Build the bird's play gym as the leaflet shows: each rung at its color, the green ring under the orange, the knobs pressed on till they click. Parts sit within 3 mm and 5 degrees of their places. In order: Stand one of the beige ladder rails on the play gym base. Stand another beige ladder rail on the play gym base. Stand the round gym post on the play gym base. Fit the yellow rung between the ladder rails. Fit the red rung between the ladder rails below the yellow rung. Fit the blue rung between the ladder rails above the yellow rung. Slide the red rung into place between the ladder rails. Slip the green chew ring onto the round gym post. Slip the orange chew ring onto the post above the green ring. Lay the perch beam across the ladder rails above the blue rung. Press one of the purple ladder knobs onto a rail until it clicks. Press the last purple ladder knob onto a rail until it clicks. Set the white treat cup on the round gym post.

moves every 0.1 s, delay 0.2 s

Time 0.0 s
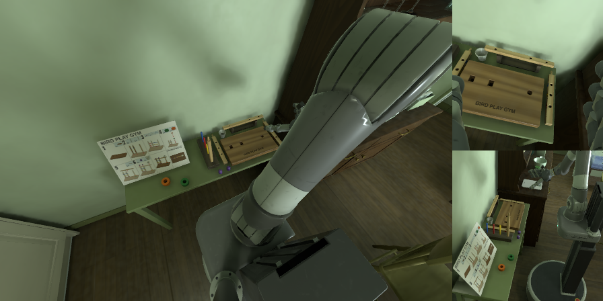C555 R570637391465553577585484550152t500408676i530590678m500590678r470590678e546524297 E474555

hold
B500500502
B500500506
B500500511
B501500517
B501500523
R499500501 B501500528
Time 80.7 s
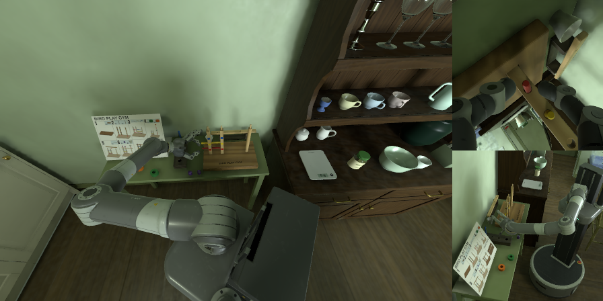C551 R451701411572556541508434575028t500473675i530613666m500524678r470613666e397625292 E438552

R480486500509511513500i500504497m500501500r500505496
R481486502509511513500
R482486504509510514500
R483486505508510514500
R485487506508510514500
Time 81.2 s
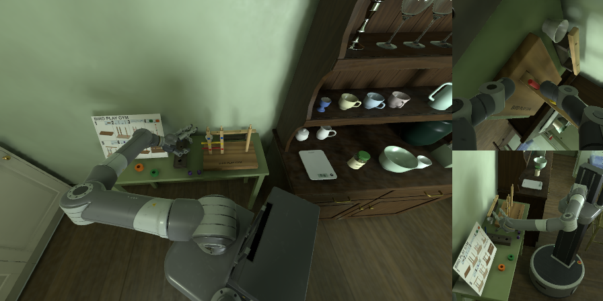C551 R438694410564567538540429558030t500472676i530625657m500526678r470624658e396616290 E438552

R485488508509509514500
R486489508509509514500e500495498
R487490508509509514500e500496499
R488492509509509514500e501491501
R490493510510508514500e501491501
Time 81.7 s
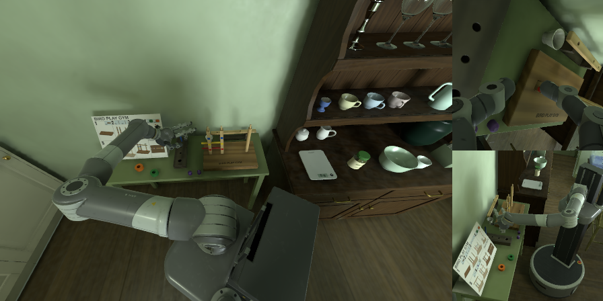C551 R429687414552576539567436537031t500472676i530625657m500526678r470624657e397611291 E438552

R491494510510508514500e500495497
R491496510510508515500
R492497511510508515500
R493499512509508514500
R493500513509507514500
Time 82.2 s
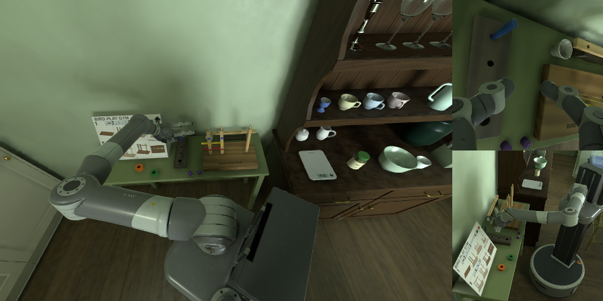C551 R423684419537581545587453513031t500472676i530625657m500526678r470624657e397608291 E438552

R494501513510507515500
R495502513510507515500
R495503514510507515500
R495505515510507515500e500505503
R497507515508506512500
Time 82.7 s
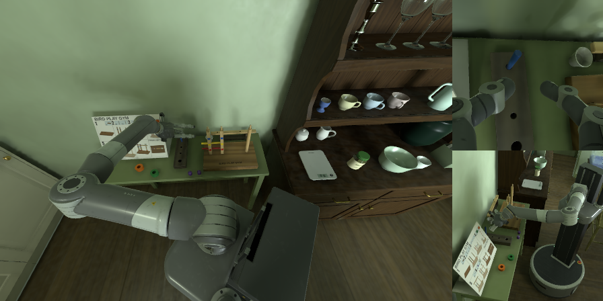C551 R419684427522580555597478493031t500472676i530624657m500526678r470624657e397607292 E438552

R499508513506504509500
R499505508503502505500
hold
R500500500501500500500
hold
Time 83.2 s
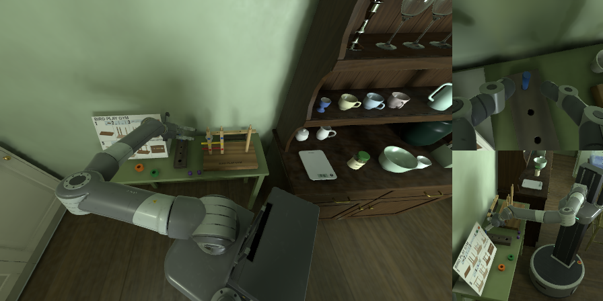C552 R417687434512577563598500482031t500472676i530624657m500526678r470624657e397609295 E438552

hold
R500507504t500505500m500496500
R501513509m500495500
R502515511t500505500m500495500
R502512510t500505500m500495500
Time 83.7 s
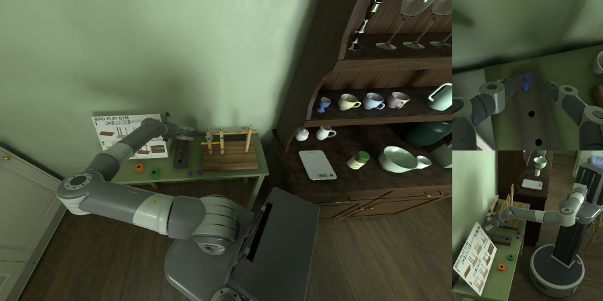C551 R417688435512576564598500482029t500473676i530624657m500525678r470624657e397610296 E438552

R502506505t500505500m500495500
R501502502500499500500t500505500m500495500
Rt500505500m500495500
Rt500505500m500495500
Rt500505500m500495500
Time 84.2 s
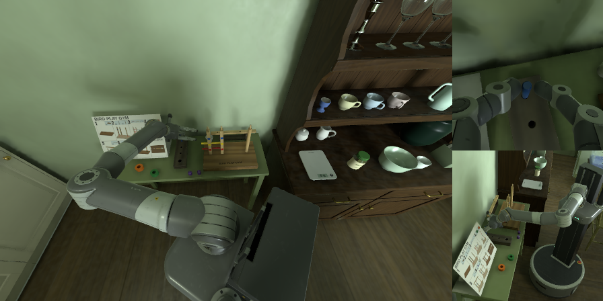C551 R418694439512576564598500482014t500480676i530624657m500518678r470624657e398613300 E438552

Rt500505498i500499501m500492497
Rt500513493i500494505m500478489r500497503
R500498500t500522488i500493506m500466480r500493506
R500488500t500524488i500492506m500464479r500493506
R500478500i500492506m500464479r500492506
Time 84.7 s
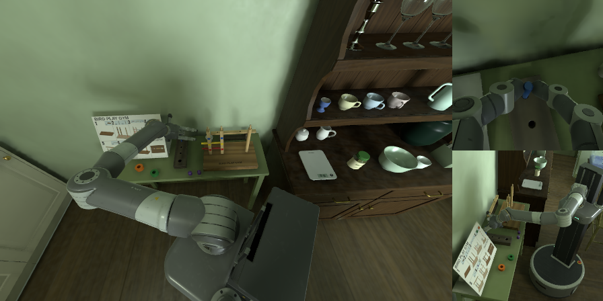C551 R418694439512576564598500483006t500484675i530621660m500514678r470623659e398613300 E438552

R500473500i500492506r500492506
R500474500i500492505r500492506e501487498
R501484500i500492505r500492505e500494497
Ri500492505r500493504
Ri500492505
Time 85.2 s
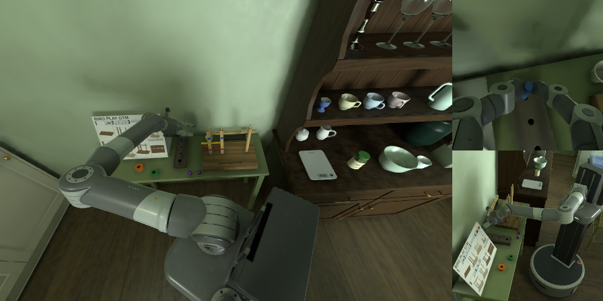C551 R418681439511576564598500483005t500485675i530609669m500513677r470611668e398606299 E438552

Ri500492504r500494503
R500499500r500493504
R500494498498497496500i500496502r500493503
R500488497495494492500i500496502r500495502
R500487495494492489500
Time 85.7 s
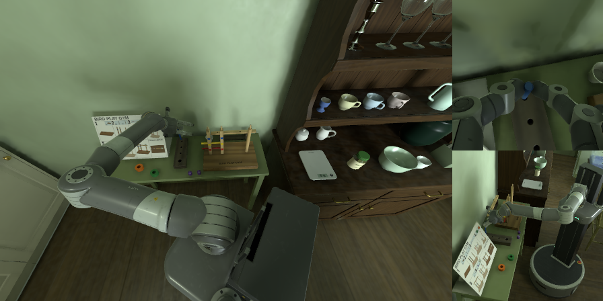C551 R418681438512576564599499483005t500485675i530598675m500513677r470600674e398606299 E438552

R501489494493491487500r500497501
R500491493492490486500
R501492493492490486500
R501494493492491486500
R501494493492491486500
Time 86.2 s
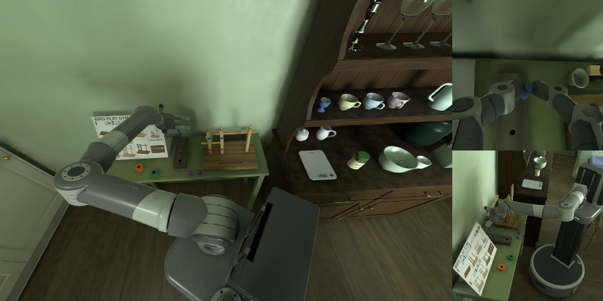C551 R419675435520580556597475502005t500485675i530595676m500513677r470595676e399602299 E438552

R501495493492490486500
R502495492493490486500
R502496491493491485500
R501497490492491485500
R502499490492491485500
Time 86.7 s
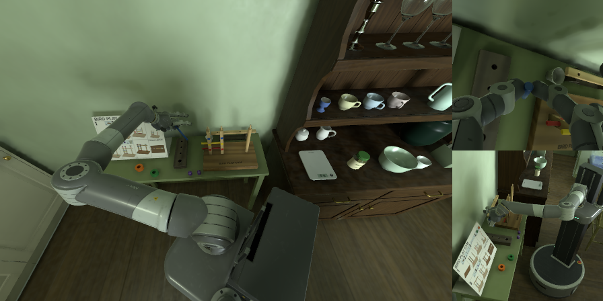C551 R420672431532580550584452524005t500485675i530595677m500513677r470595676e399600299 E438552

R503499489492491486500
R504500487492491486500e498506494
R504501486492491485500
R506503485492492485500
R507504484492492485500
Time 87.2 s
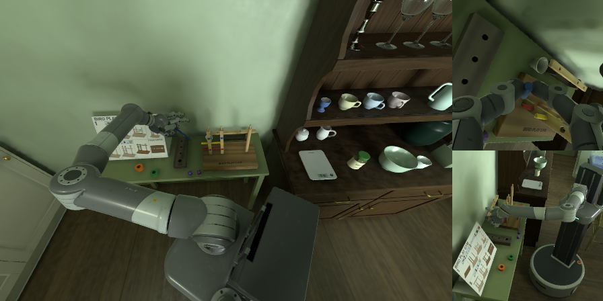C551 R422671424547576545559435547005t500485675i530595677m500513677r470595676e398603295 E438552

R509505485492492485500
R509505487492492485500
R509505489492492485500
R509506491491492485500
R510506492491492485500
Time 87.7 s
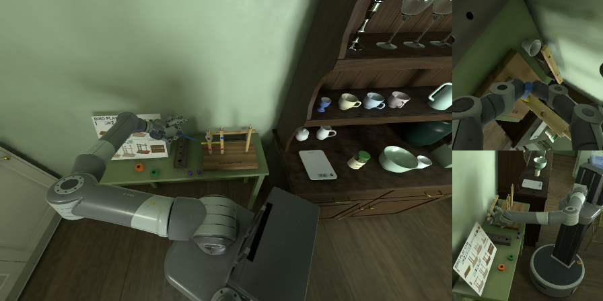C551 R427674416560567543531430565005t500485675i530595677m500513677r470595676e397606290 E438552

R510505492492492485500
R511505492492492485500
R512505493493492486500
R514504495494493488500
R513502497495495491500
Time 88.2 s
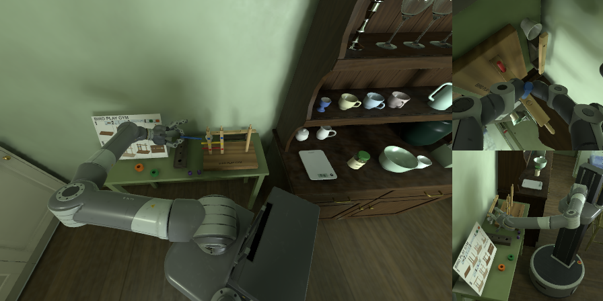C551 R432676412570556544503436577005t500485675i530595677m500513677r470595676e396610288 E438552

R508501498497497495500
hold
hold
hold
R504500501
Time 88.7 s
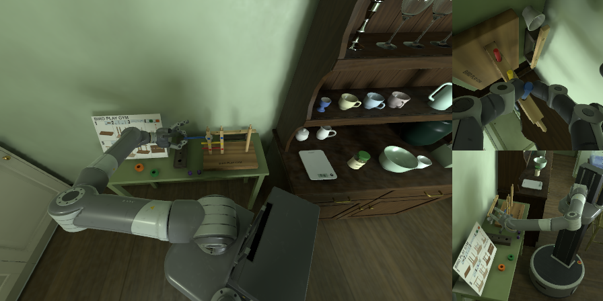C551 R437677411573551546491441580005t500485675i530595677m500513677r470595676e396613285 E438552

R508500501
R513500501e500502500
R518500501
R526500501500500499500
R532500502
R534500502
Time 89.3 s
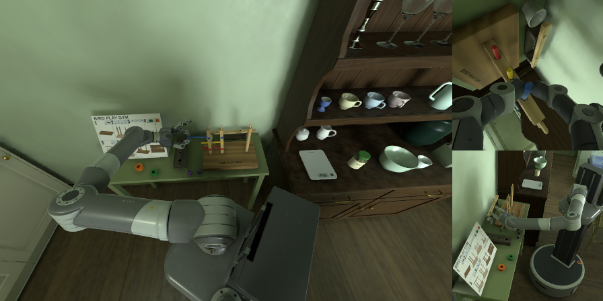C551 R442676411573551546491441580005t500485675i530595677m500513677r470595676e396613285 E438552

R532500502
R527500501
R521499501
R514499501
R510500501
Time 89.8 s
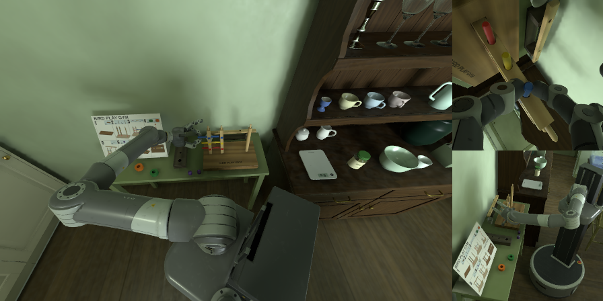C551 R460676413573550546490441580005t500485675i530595677m500513677r470595676e396610288 E438552

hold
hold
R500500499
hold
Rt500518492m500472486
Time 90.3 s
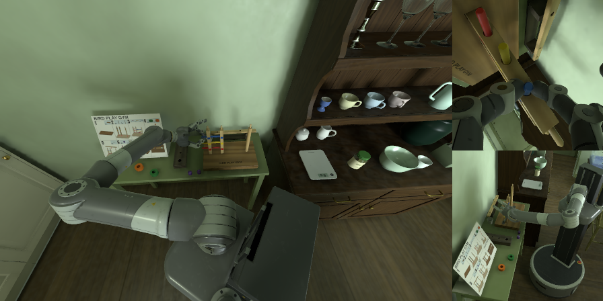C551 R464676413573550546491441580005t500485675i530595677m500513677r470595676e396610289 E438552

Rt500506498m500490496
R499500500t500499500m500501500
Rt500498500m500502500
Rt500497500m500502500
Rt500496500m500503500
R499500500t500493500i500515492m500506500r500514493
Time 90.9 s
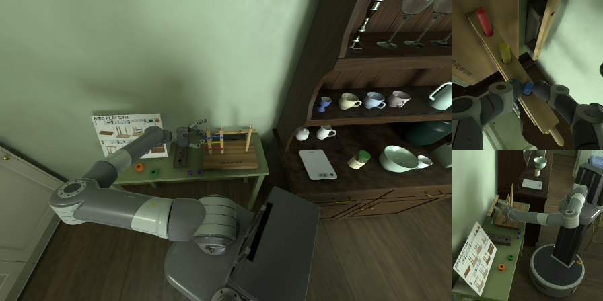C551 R463676413573550546490441580010t500483676i530595677m500516678r470595676e396610289 E438552

R494499500i500519489r500520489
R488498502i500519489
R481492508500502501500i500516489r500515489
R479487514500503502500i500511491r500512491
R487489513r500509493
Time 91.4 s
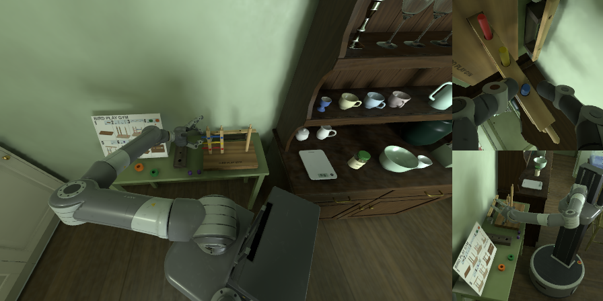C551 R460676413574550545491441580023t500476676i530615665m500522678r470613666e396610289 E438552

R498495507500501501500i500505496r500505496
R507497503
R512499502
R513500501i500502498
R511500500
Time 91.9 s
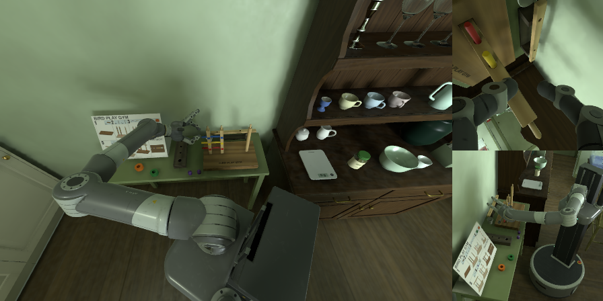C551 R457671418574552543494441580023t500476676i530623658m500522678r470624658e397608294 E438552

R506500500
hold
R495502500
R488506499
R484518499
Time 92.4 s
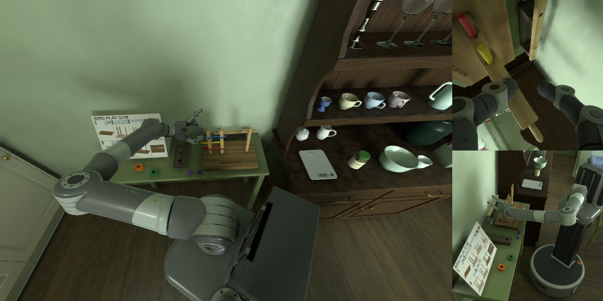C551 R460672418574552543494441580023t500476676i530624657m500522678r470624658e397607294 E438552

R485529499
R492530500
R499523500
R505513500
R509504500
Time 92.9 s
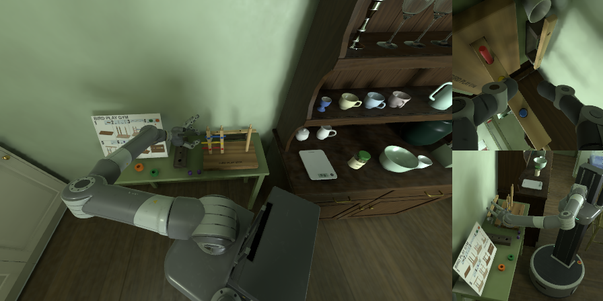C551 R454683418574552543494441580023t500476676i530624657m500522678r470624657e397614294 E438552

R512500501
R513499501
R511499500
R506500500
R501500500
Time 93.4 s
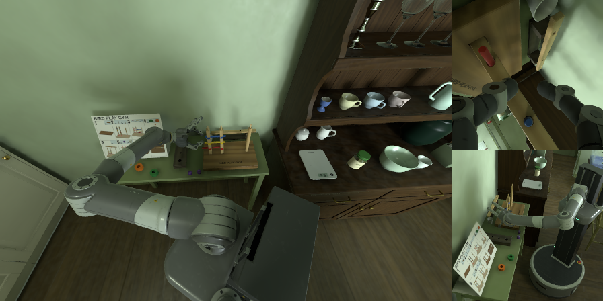C551 R460685418574552543494441580023t500476675i530624657m500522678r470624657e397616296 E438552

R496501500
R488509500
R481518499
R485527499
R494531499
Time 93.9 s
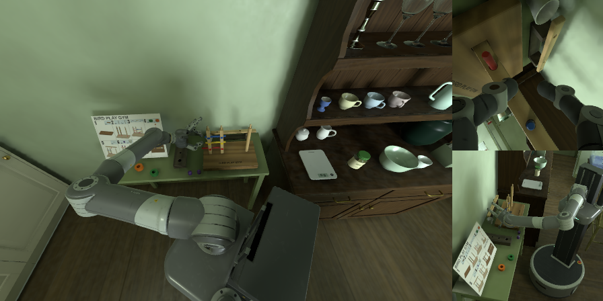C551 R457688418574552543494441580023t500476675i530624657m500522678r470624657e397616296 E438552

R502523500
R505511501
R508503501
R513501500t500498501e500500501
R514501500e500500501
